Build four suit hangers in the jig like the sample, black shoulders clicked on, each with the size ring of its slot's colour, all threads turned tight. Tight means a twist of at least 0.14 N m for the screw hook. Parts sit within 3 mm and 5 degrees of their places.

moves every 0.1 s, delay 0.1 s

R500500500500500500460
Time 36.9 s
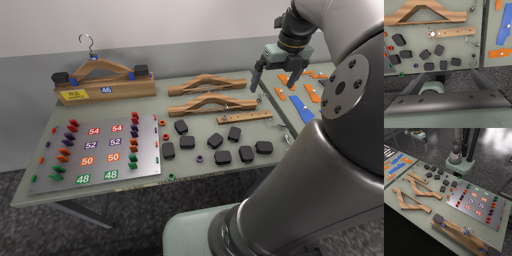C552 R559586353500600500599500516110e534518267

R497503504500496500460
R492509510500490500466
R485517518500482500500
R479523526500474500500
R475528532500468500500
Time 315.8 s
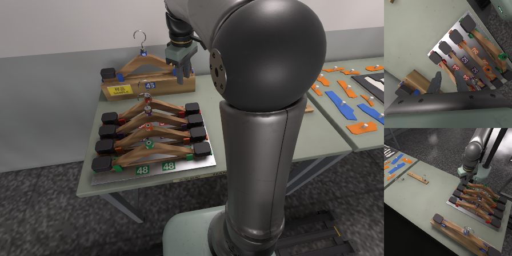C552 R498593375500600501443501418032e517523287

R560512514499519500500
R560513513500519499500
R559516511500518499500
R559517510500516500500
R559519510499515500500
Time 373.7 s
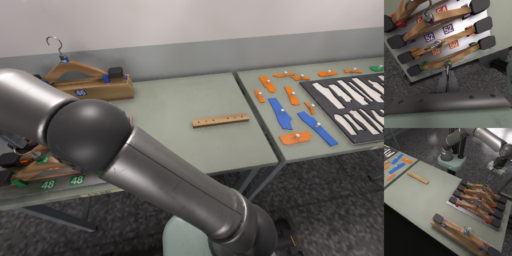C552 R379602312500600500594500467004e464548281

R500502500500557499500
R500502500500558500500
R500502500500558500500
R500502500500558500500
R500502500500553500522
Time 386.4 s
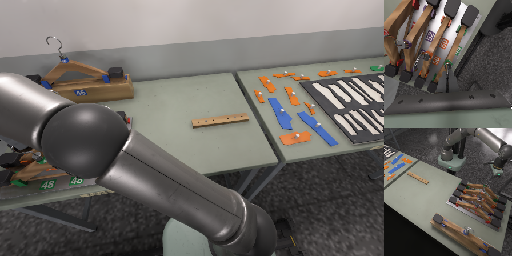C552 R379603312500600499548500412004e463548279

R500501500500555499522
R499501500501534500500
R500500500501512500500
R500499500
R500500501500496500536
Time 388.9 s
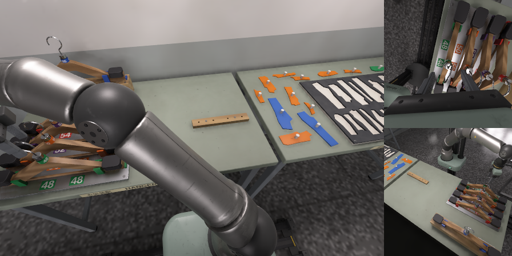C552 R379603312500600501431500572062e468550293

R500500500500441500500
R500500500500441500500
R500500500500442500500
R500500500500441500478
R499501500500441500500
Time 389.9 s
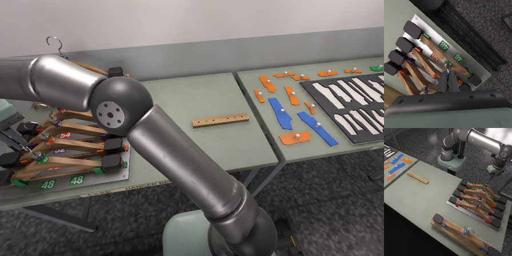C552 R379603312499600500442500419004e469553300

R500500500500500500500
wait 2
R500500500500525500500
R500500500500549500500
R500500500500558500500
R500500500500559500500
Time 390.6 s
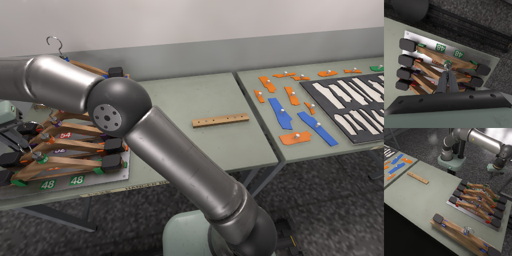C552 R379603312500600500407500465004e469551298

R501500500500559500500
R501500500500559500500
R501500501500559499500
R501500501500559499500
R501501500500559500500
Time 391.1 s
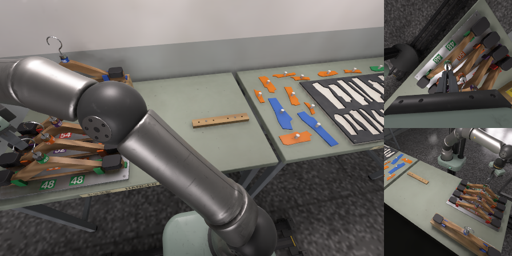C552 R379603312500600500427500569004e468550293

R502500500500559500500
R501501500500559499500
R501501501500559499500
R502501500500558499500
R502500500500559500500
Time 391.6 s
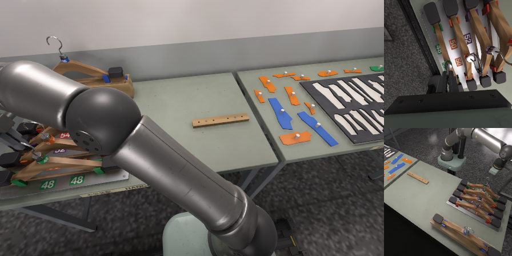C552 R379603312500600500529500596004e466549288

R501501500500559500500
R501501501500559499500
R501500501500559499500
R501500500500559500500
R501500499500559500500
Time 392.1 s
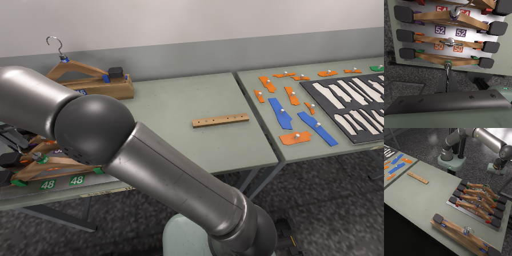C552 R379603312500600500599500516004e465549284

R501500500500559500500
R500500500500558500500
R500500500500559500500
R500500500500559500500
R500500500500559500500
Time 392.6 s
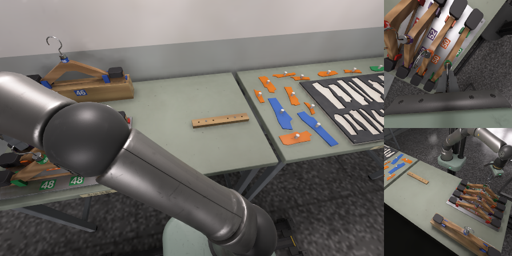C552 R379603312500600499558500418004e464548280

R500500500501559499500
R499500500501555499522
R499500500500534500500
R500501500500512500500
hold
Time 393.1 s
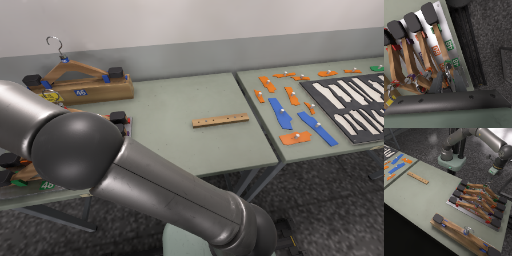C552 R379603312500600500486500401026e463549276

R500500500500495500536
R500500500500474500500
R500500500500453500500
R500500500500443500500
R501500501500442500500
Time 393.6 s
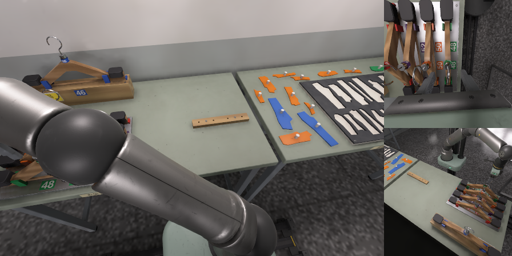C552 R379603312500600500544500410062e463549279

R500500500500441500500
R500500500500441500500
R500500500500442500500
R500500500500441500500
R500500500500441500500
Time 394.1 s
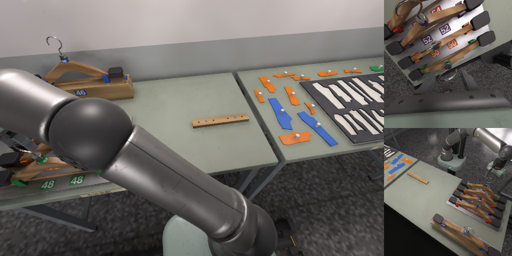C552 R379603312500600500600500500062e465548284

R500500500500442500500
R500500500500441500500
R500500500500441500500
R500500500500441499500
R501500500500441499500
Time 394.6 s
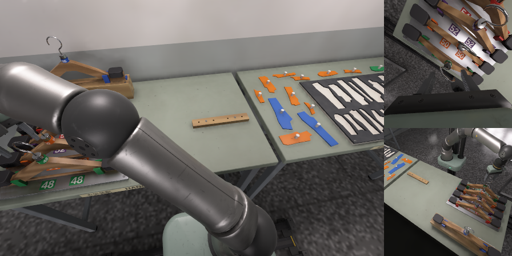C552 R379603312500600500544500590062e466549288

R500500500500441500500
R500500500500442500500
R500501500500442500500
R500500500500442500500
R500500500500441500500
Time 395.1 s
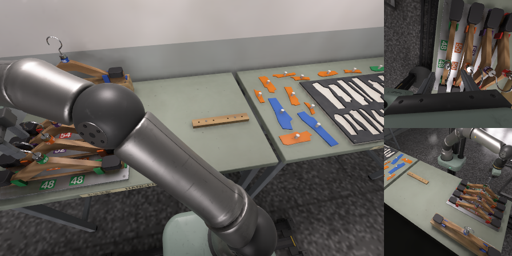C552 R379603312500600501439500579062e468549293

R499500500500441500500
R500500500500441500500
R500500500500441500500
R500500500500441500500
R500500500500442500478
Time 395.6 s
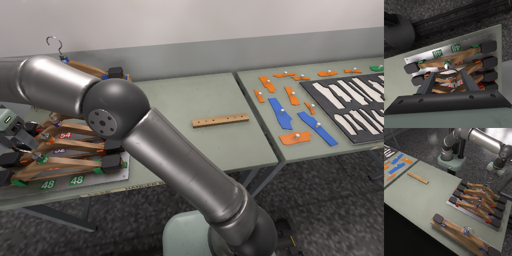C552 R379603312500600500402500480062e469551297

R500500500500442500500
R500500500500445500460
R500500500500466500461
R500500500500488500500
hold
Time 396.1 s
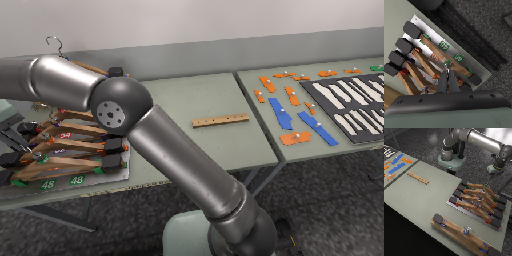C552 R379603312500600500442500419004e469553301

hold
hold
R500500500500524500505
R500500500500547500500
R500501500500555500500
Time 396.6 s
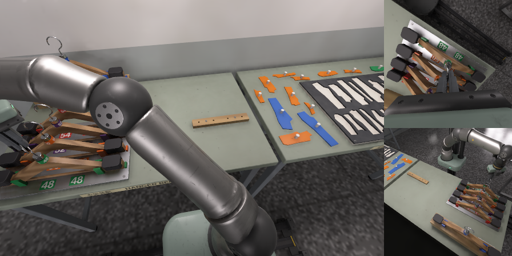C552 R379603312500600500418500443004e469552299

R500501500500556500500
R501501500500556500500
R501501500500555500500
R501501500500555499500
R500501500500556499500
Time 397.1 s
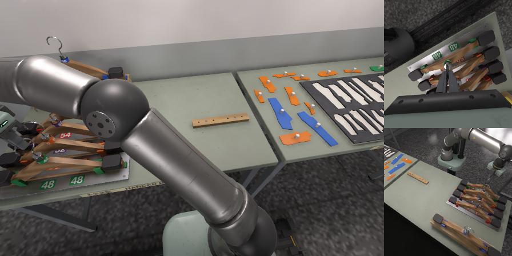C552 R379603312500600500410500543004e468550294

R500501500500556500500
R501501500500554500500
R501501500500545500500
R501501501500536500500
R500501501500532499500
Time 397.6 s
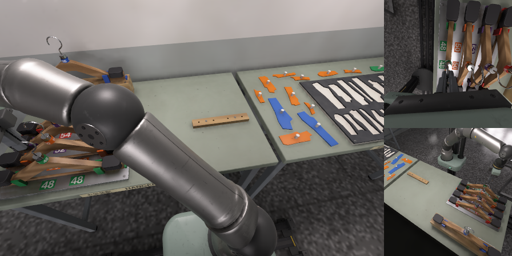C552 R379603312500600500477499597004e467549291

R500500500500528499500
R500500500500518500505
R501500500500508500505
hold
R500500500500501500505
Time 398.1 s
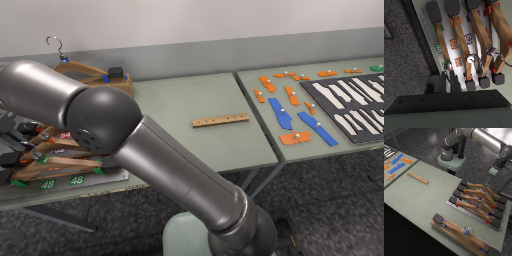C552 R379603312500600500504500600008e467549289

hold
hold
R500500500500501500524
hold
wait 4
R501492500
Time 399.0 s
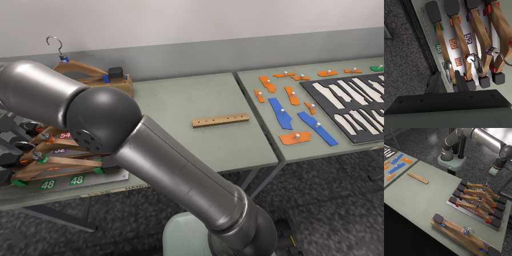C552 R379603312500600500505500600032e467549289

R501482500
R504472499
R509467497500500500528
R516466495
R519468493
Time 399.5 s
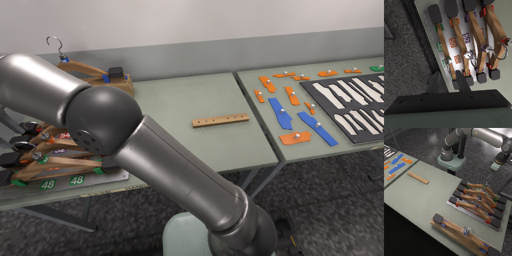C552 R382590311500600500505500600061e470546288

R517476494
R513484496
R506493499
hold
R500500500
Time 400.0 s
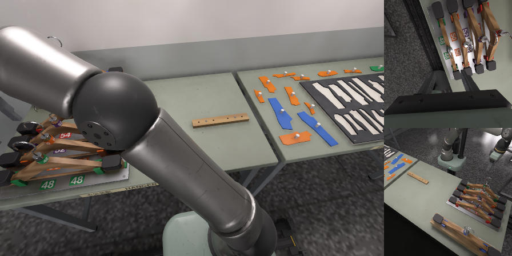C552 R389581309500600500505500600060e474541286

hold
R500500500
hold
hold
hold
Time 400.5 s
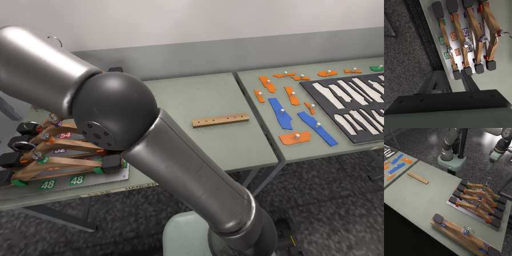C552 R389581309500600500505500600060e474541286

hold
hold
hold
hold
hold
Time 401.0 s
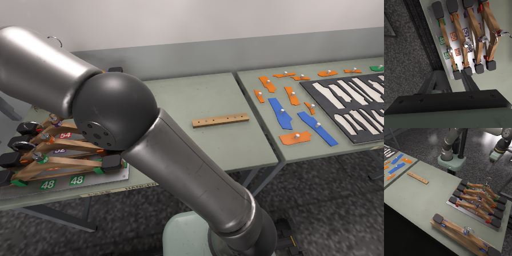C552 R389581309500600500505500600060e474541286

hold
hold
hold
hold
hold
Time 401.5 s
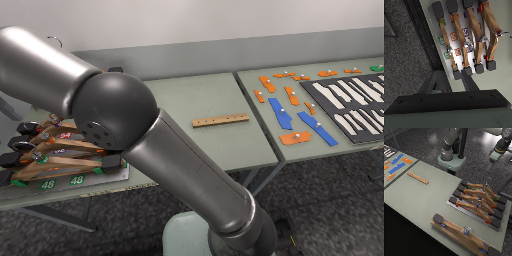C552 R389581309500600500505500600060e474541286

done
